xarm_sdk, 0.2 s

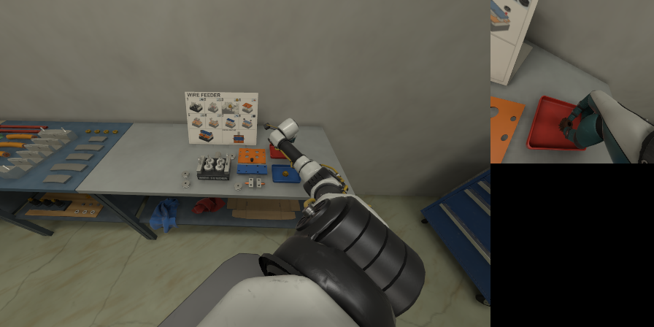R 421 -689 60, 1 0 -100, 43 -90 0, 4, tips 15 33 124, 16 60 125, 7 44 65, -10 43 58, -21 41 52. Base. Head -43 47. Camera 51 -61 675, 50 -46 -73, -68 -74 0
arm.set_servo_cartesian([420.6, -689.1, 60.0, 179.8, -0.3, 25.6])
arm.set_gripper_position(38)
arm.move_thumb(15.0, 32.7, 124.3)
arm.move_index(15.9, 60.0, 125.4)
arm.move_middle(6.8, 44.0, 64.6)
arm.move_ring(-9.9, 42.7, 57.6)
arm.move_little(-21.4, 41.2, 52.4)
base.move(0.0, 0.0, 0.0)
head.move(-42.6, 47.0)

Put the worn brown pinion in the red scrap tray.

arm.set_servo_cartesian([420.8, -689.4, 60.2, 179.8, -0.3, 25.6])
arm.set_gripper_position(0)
arm.move_thumb(16.0, 43.7, 121.3)
arm.move_index(16.9, 50.1, 122.4)
arm.move_middle(6.8, 45.1, 63.5)
arm.move_ring(-9.9, 42.7, 56.6)
arm.move_little(-21.4, 41.2, 51.3)
base.move(-0.1, 0.1, 0.0)
